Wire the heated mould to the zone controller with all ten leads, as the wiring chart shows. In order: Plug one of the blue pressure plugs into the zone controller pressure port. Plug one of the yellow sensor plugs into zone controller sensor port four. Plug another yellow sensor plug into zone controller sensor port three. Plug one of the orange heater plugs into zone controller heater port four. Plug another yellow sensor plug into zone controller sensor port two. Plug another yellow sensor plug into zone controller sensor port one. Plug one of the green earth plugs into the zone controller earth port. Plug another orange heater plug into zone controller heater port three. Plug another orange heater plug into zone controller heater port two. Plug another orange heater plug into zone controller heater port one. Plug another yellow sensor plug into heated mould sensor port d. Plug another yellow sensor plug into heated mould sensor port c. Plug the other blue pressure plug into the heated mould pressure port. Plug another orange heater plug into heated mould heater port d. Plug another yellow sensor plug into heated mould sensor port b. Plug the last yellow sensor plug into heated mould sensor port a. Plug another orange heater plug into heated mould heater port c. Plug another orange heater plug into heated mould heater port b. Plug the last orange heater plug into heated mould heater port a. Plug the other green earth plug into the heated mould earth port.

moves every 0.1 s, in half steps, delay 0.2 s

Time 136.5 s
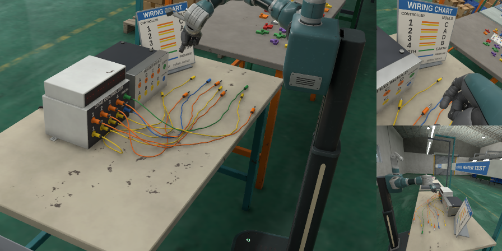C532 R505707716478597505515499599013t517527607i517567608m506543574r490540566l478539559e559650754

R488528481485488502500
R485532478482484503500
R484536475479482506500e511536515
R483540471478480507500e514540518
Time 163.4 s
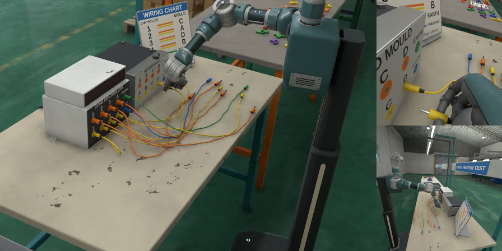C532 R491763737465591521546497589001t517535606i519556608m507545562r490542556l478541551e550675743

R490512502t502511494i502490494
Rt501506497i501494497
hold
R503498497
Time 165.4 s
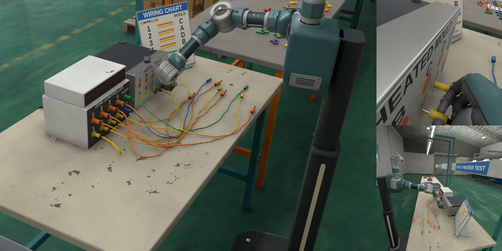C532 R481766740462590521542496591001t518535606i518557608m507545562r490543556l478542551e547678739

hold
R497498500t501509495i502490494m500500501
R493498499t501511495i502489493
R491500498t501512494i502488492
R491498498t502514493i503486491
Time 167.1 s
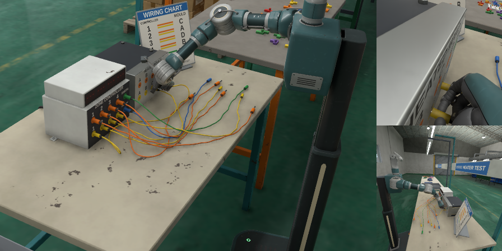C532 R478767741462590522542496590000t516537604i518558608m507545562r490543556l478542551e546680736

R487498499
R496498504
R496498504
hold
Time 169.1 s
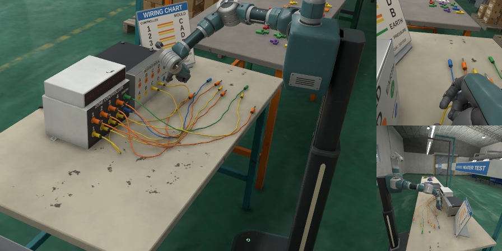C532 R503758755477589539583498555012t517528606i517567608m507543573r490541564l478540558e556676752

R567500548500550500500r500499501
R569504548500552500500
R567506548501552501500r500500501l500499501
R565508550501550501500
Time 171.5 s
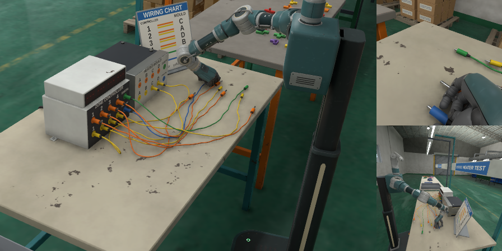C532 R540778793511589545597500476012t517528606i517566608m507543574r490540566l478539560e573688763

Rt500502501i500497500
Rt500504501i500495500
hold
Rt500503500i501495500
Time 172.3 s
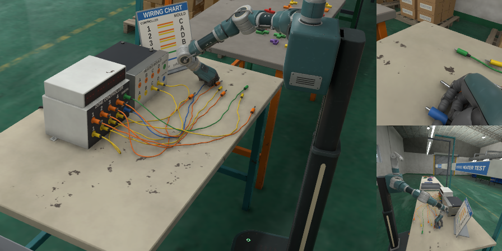C532 R540778793510589545597500476004t518532606i519559608m507543574r490540566l478539560e573688763

Rt501512494i502489493m500500497r500500497
Rm500500497l501501497
R501496496t500507498i501492497m500500497r500500497
R502480494t501505499i501494498m500500497r500500497l500500498
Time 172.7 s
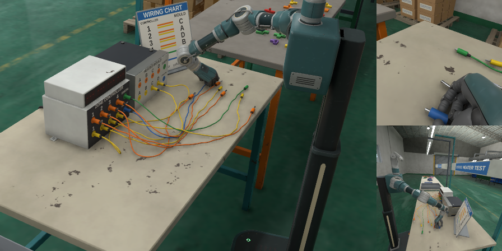C532 R541779793511589545597500476001t518534605i519558607m507543571r490541564l479540557e573688763

R505460491m500500497r500500497l500500498
R517434469499498501500m500500497r500500497l500500498
R529422443499492501500m500500497l500501498
R534436426497476503500t501506497i501493496m500500497r500501497l500501498
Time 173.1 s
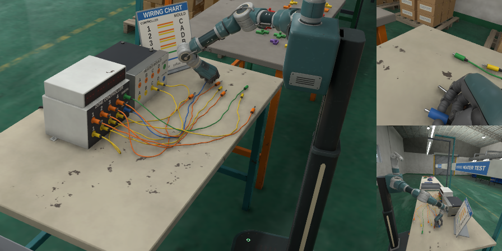C532 R542771790510589544597500477002t518534606i519558608m507543567r490540560l479540555e577682767

R523462419496458504500t501508496i502491495l500501498
R499480419495448506500t501510495i502490494m500501498r500501498l500501498e507480507
R474486424493446507500t501511494i502489493l500501498e487484497
R452490433492446506500t502512494i502487493r499501499
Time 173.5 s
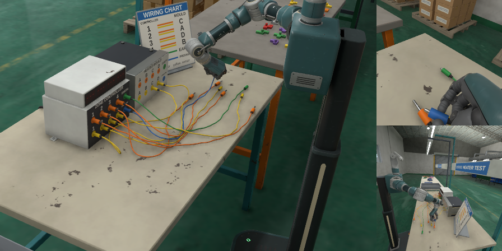C532 R545762774495590543600504504001t517534606i519558608m507544564r490541557l478541552e585674773

R443490444493446505500t503513493i503486492m500501499
R434492457495446506500t502511494i502488493r500501499
R427492468493446507500t502507497i502492496r500501499
R424494478493446507500t501505498i500494497
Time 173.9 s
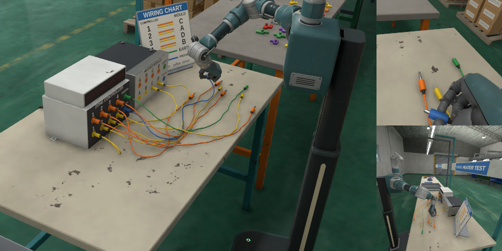C532 R532760761475591532590509543002t517535605i520557608m507545563r490542556l478542551e579673770

R420496488493446507500t502505498i497494496
R418500499493448507500t502507497i499492496
R421508505493448507500t502508496i501491495e493492496
R430518510495454506500t502510495i502489494
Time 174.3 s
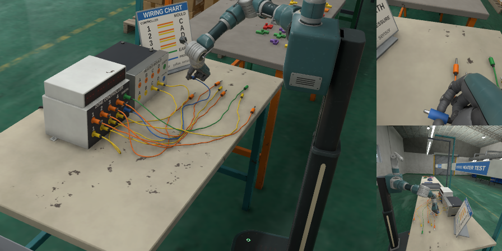C532 R514759758461591515565516574002t518534606i518558608m507545563r490543556l478542551e575671768

R441526512498464506500t502511494i502488493
R459528510499480504500t503513493i503487492
R478524507
R490512502t502512494i502488493
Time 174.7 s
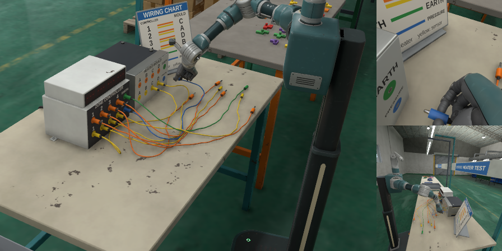C532 R501764760456590502542519589002t518534606i518557608m507545563r490543556l478542551e573672766

Rt501507497i501492496
Rt501505498i499494496
R503498500i496494496
Ri500494496
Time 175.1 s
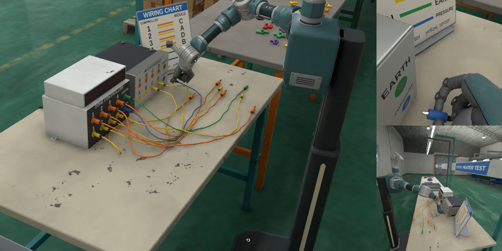C532 R499766761456590501542520589002t517534606i519557608m507545563r490543556l478542551e572673766

hold
hold
hold
R493502502502496504500
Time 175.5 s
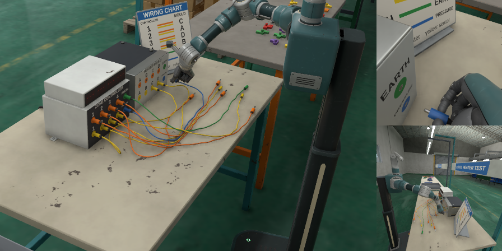C532 R499766761456590501542520588002t518534606i518558608m507545563r490543556l478542551e572673766

R483504507503492505500
R478504510505492507500
R479504508505494507500
R483502504502496504500
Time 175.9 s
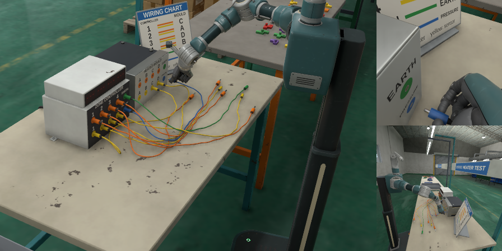C532 R496766763453588501538519591002t518534606i518558608m507545563r490543556l478542551e571674765

R489500504500498503500
R489498504
R492498503
R496498502
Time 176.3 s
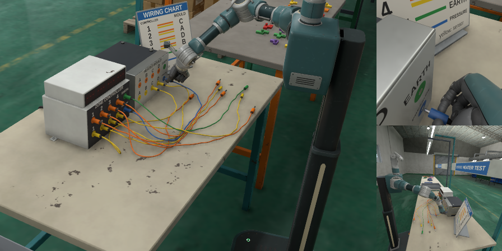C532 R492767764451587501536519591002t518534606i518558608m507545563r490543556l478542551e571675765

hold
Rt502507497i501493496
Rt502508496i502491495
R499498499t503512494i503488493
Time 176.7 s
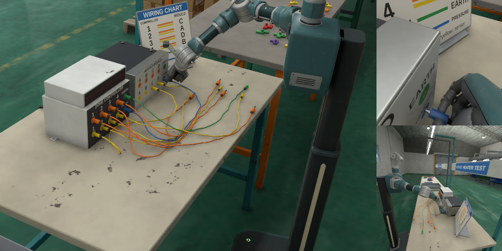C532 R492767764450587501536519591002t518534606i518558607m507545563r490543556l478542551e570675764

R497498497t503519489i504482488m500500501
R493496496t504522486i504478484
R490496494i502478483
R491496495t505523486i505477483m500500499
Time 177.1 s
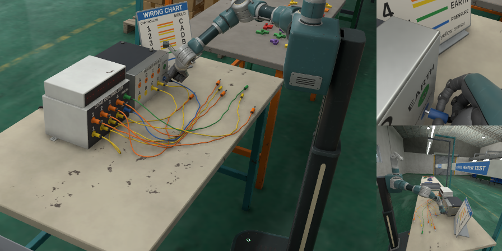C532 R491767765451587501536519591001t518535605i519558608m507545563r490543556l478542551e570675764

R490496496t504522487
R490496496
R487494497
R486494495
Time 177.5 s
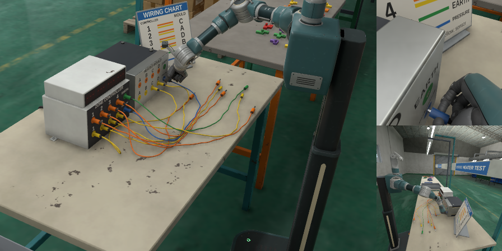C532 R491767764451587501536519591001t518536605i518558608m507545563r490543556l478542551e569675763

R484494497
R483494495
R476494497
R472494499
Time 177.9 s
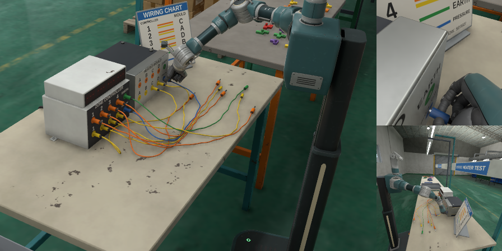C532 R490767765451587501537519591000t518536605i518558608m507545562r490543556l478542551e568676763

R472494499t503521486
hold
R483496501
R492498503
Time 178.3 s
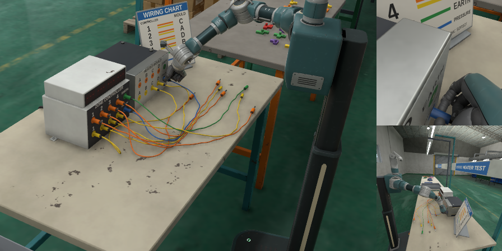C532 R489767765451587502537519591000t516537604i518558608m507545562r490543556l478542551e568676762

R493498505
hold
hold
hold
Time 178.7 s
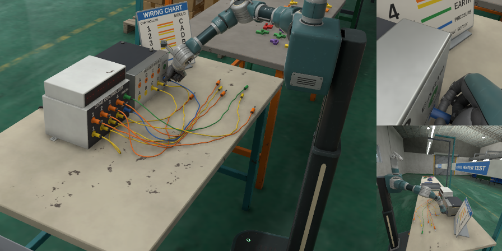C532 R489767765451587501536519591000t516536604i518558608m507545562r490543556l478542551e568676763

R494498498t502512494i503487493
R501498496t500501500i500499500
R502498494t500499500i500501500
R502496494t500498500i500501500
R508484494t500497500i500501499
R515470489500502500500t500497500i500501499
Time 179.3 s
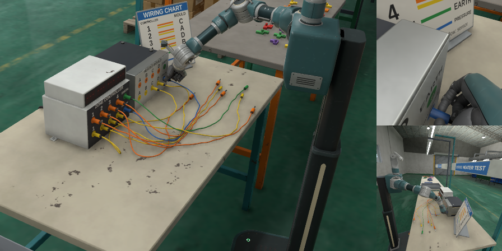C532 R490767765450587501536519591003t517535605i518560608m507545562r490543556l478542551e569675764

R523458480503518497500t500492501i499508499m500499504r500499504l500499503e497478500
R527458473504534496500t500494501m500499506e481480488
R526472464504544493500i499505500m500500506r500497504l501498506
R528490463504550493500m499500506r500499505l500499503
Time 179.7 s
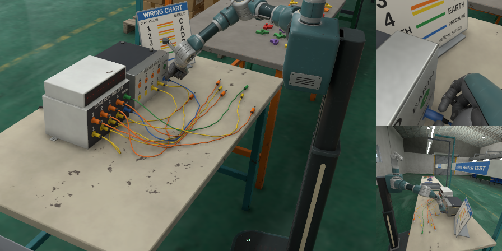C532 R493760763452587506544518588011t516529605i518565607m507544565r490542558l478541552e569671764

R529500461504552493500m499500505r500499505l500500503
R530502460504550493500m500499505r500500504l500500502
R529500461504550493500t501499501
R529502461504550493500r500500502
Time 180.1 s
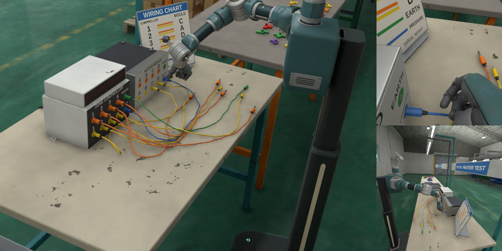C532 R499758756461589524573514567014t517527606i517568608m506544572r490540564l478540557e562674757

R529502461504550493500r500500501l501500501
R528504463504550493500
R528504463504550493500
R528506463504550493500l500499501e477514469
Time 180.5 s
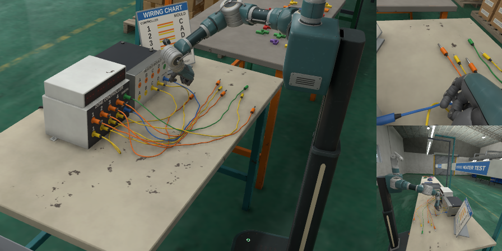C532 R506759748478590537593508535015t517526607i517568608m507543574r490540566l479540558e556679751

R526508464504550493500e477508469
R525514472504548493500e480510471
R523526483502542494500e484516475
R517534496503532497500e489522479
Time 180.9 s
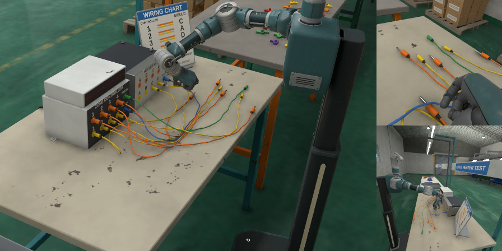C532 R512761741498590544600503498015t517526607i517568608m507543574r490540566l478539559e552681745

R512534505501518499500
R508526509
R503514505
hold
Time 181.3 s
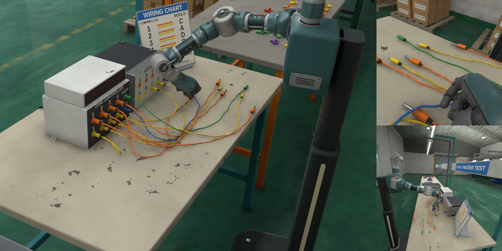C532 R516768741510589545598500478015t517526607i517568608m507543574r490540566l478539559e551685742

hold
R503498497
R504500498t500503500i500497500
R512508508500502500500t500505498i501495498m500500499r500500499
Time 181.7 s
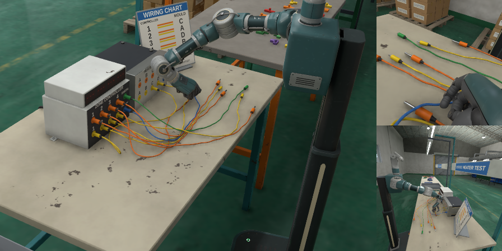C532 R516769741509589544598500479015t517526607i517568608m507543574r490540566l478539559e551686742

R518516516501504499500t500502500i500498500m499500500r500500501
R522526520501504499500t500505498i501495498m500500499r500500499l501500499
R521530519t501510496i502490496m500500497r500500497l501500497
R515526510500502500500t500499500i500499500m500501500r500501500l501500500
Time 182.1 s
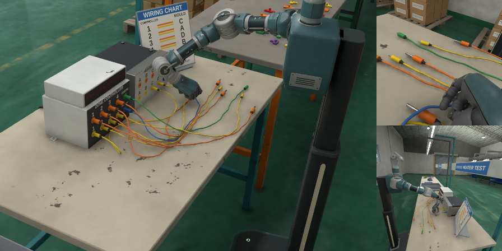C532 R519773745511589545597500477009t517530606i518564607m506543574r490540566l479539559e553687744

R507518504i499505502m500500502r500500501l500500501
Rt499492504m500500502
Rt498492505i499505502m500500501
Rt497493505
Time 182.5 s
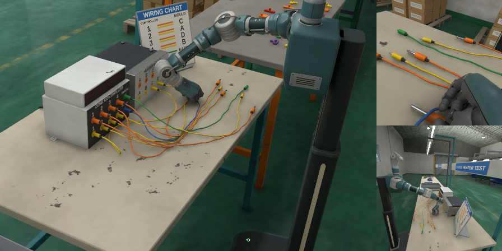C532 R520776746511589545597500476006t519532603i518564607m506543574r490540566l479539559e553689744

R504506498t498496503
Rt500501500
Rt501503499i500499501
R501504496t501506499i500496501
